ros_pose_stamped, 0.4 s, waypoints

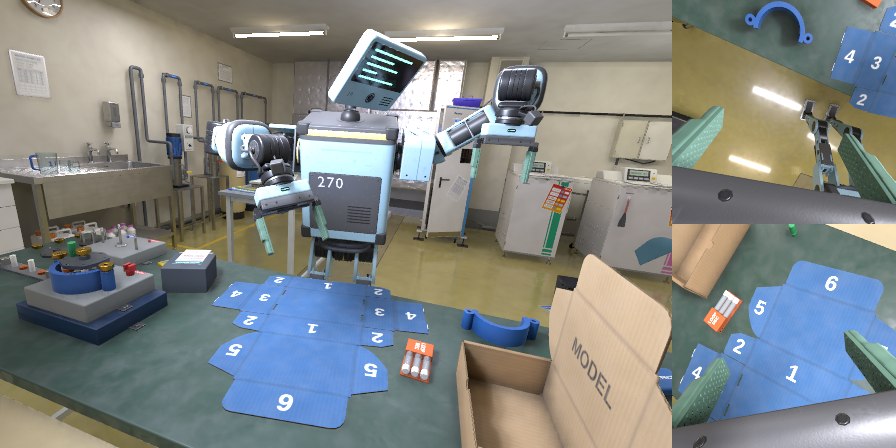R 647 -27 234, 36 43 -83, 58 -80 -16, 110. L 403 418 376, 0 0 -100, 0 -100 0, 110. Base. Camera 1256 126 449, -96 -12 -27, -14 99 6
right_pose: {position: {x: 0.6474, y: -0.0274, z: 0.2343}, orientation: {x: -0.915, y: -0.274, z: -0.247, w: 0.161}}
right_gripper: {position: 0.1100}
left_pose: {position: {x: 0.4028, y: 0.4178, z: 0.3757}, orientation: {x: 1.000, y: 0.000, z: 0.001, w: 0.001}}
left_gripper: {position: 0.1100}
base: {forward: 0.0000, left: 0.0000, turn_left: 0.000}

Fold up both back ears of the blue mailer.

right_pose: {position: {x: 0.6220, y: -0.1334, z: 0.1497}, orientation: {x: -0.988, y: -0.102, z: -0.085, w: 0.074}}
left_pose: {position: {x: 0.4028, y: 0.4176, z: 0.3747}, orientation: {x: 1.000, y: 0.000, z: 0.000, w: 0.001}}
base: {forward: -0.0002, left: 0.0000, turn_left: 0.000}
